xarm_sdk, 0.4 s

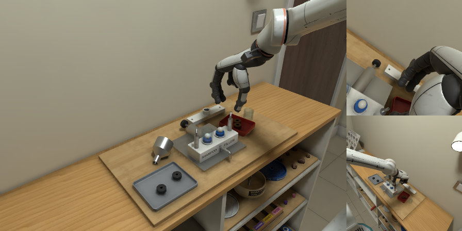R 582 -80 157, 1 1 -100, 100 0 1, 54, tips 22 29 177, 34 104 178, 9 104 178, -14 57 94, -30 55 84. Base. Camera 63 507 577, 70 -49 -52, -59 -81 -4
arm.set_servo_cartesian([581.7, -79.6, 157.0, 179.1, -0.6, 90.2])
arm.set_gripper_position(337)
arm.move_thumb(21.6, 29.0, 176.8)
arm.move_index(33.7, 104.2, 178.4)
arm.move_middle(9.0, 104.3, 177.7)
arm.move_ring(-13.8, 56.9, 94.1)
arm.move_little(-30.0, 54.9, 84.0)
base.move(0.0, 0.0, 0.0)

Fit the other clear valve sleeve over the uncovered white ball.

arm.set_servo_cartesian([603.2, -173.1, 128.3, 179.2, 0.0, 90.5])
arm.set_gripper_position(334)
arm.move_index(33.7, 104.3, 178.4)
arm.move_middle(8.9, 104.4, 177.6)
arm.move_little(-29.5, 55.0, 84.2)
